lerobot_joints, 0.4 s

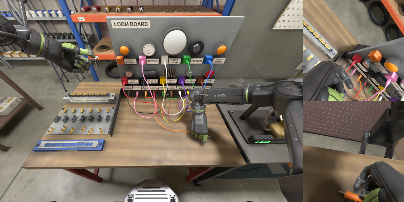R joints 92 36 -125 86 -60 92 66, 362 -275 3, -11 -37 -92, -95 30 0, 11, tips 18 29 106, 18 65 107, 6 43 74, -10 41 67, -21 39 60. L joints 135 68 -115 111 -70 55 -59, 491 202 356, 25 -90 -34, -56 -43 71, 11, tips 17 -28 106, 17 -65 108, 6 -43 74, -10 -40 67, -21 -39 59. Torso joints 441. Base. Head 0 47. Camera 103 1 550, 68 0 -73, 0 -100 0
{"right_j1.pos": 92.4, "right_j2.pos": 35.8, "right_j3.pos": -125.3, "right_j4.pos": 86.2, "right_j5.pos": -60.4, "right_j6.pos": 91.6, "right_j7.pos": 66.0, "right_grip.pos": 11, "right_thumb_x.pos": 17.6, "right_thumb_y.pos": 28.7, "right_thumb_z.pos": 106.1, "right_index_x.pos": 17.8, "right_index_y.pos": 65.3, "right_index_z.pos": 107.5, "right_middle_x.pos": 6.3, "right_middle_y.pos": 43.4, "right_middle_z.pos": 74.0, "right_ring_x.pos": -9.8, "right_ring_y.pos": 40.6, "right_ring_z.pos": 66.8, "right_little_x.pos": -20.9, "right_little_y.pos": 38.7, "right_little_z.pos": 59.9, "left_j1.pos": 134.8, "left_j2.pos": 68.5, "left_j3.pos": -114.7, "left_j4.pos": 111.2, "left_j5.pos": -69.6, "left_j6.pos": 55.2, "left_j7.pos": -59.0, "left_grip.pos": 12, "left_thumb_x.pos": 17.5, "left_thumb_y.pos": -28.2, "left_thumb_z.pos": 106.4, "left_index_x.pos": 17.4, "left_index_y.pos": -65.4, "left_index_z.pos": 108.0, "left_middle_x.pos": 6.3, "left_middle_y.pos": -43.4, "left_middle_z.pos": 73.8, "left_ring_x.pos": -9.8, "left_ring_y.pos": -39.8, "left_ring_z.pos": 66.6, "left_little_x.pos": -21.5, "left_little_y.pos": -39.0, "left_little_z.pos": 59.3, "t1.pos": 441.5, "forward.pos": 0.0, "left.pos": 0.0, "turn_left.pos": 0.0, "pan.pos": 0.0, "tilt.pos": 47.1}

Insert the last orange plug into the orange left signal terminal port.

{"right_j1.pos": 91.1, "right_j2.pos": 35.3, "right_j3.pos": -125.4, "right_j4.pos": 85.2, "right_j5.pos": -61.0, "right_j6.pos": 90.9, "right_j7.pos": 65.5, "right_grip.pos": 11, "right_thumb_x.pos": 17.7, "right_thumb_y.pos": 28.2, "right_thumb_z.pos": 106.1, "right_index_x.pos": 17.6, "right_index_y.pos": 65.6, "right_index_z.pos": 107.5, "right_middle_x.pos": 6.3, "right_middle_y.pos": 43.4, "right_middle_z.pos": 74.0, "right_ring_x.pos": -9.8, "right_ring_y.pos": 40.7, "right_ring_z.pos": 66.5, "right_little_x.pos": -20.7, "right_little_y.pos": 38.6, "right_little_z.pos": 60.0, "left_j1.pos": 134.8, "left_j2.pos": 68.4, "left_j3.pos": -114.7, "left_j4.pos": 111.2, "left_j5.pos": -69.6, "left_j6.pos": 55.2, "left_j7.pos": -59.0, "left_grip.pos": 12, "left_thumb_x.pos": 16.8, "left_thumb_y.pos": -27.7, "left_thumb_z.pos": 106.5, "left_index_x.pos": 17.6, "left_index_y.pos": -65.5, "left_index_z.pos": 107.9, "left_middle_x.pos": 6.3, "left_middle_y.pos": -43.5, "left_middle_z.pos": 73.6, "left_ring_x.pos": -9.8, "left_ring_y.pos": -39.8, "left_ring_z.pos": 66.6, "left_little_x.pos": -21.2, "left_little_y.pos": -39.1, "left_little_z.pos": 59.1, "t1.pos": 441.5, "forward.pos": 0.1, "left.pos": 0.0, "turn_left.pos": 0.0, "pan.pos": 0.1, "tilt.pos": 47.1}
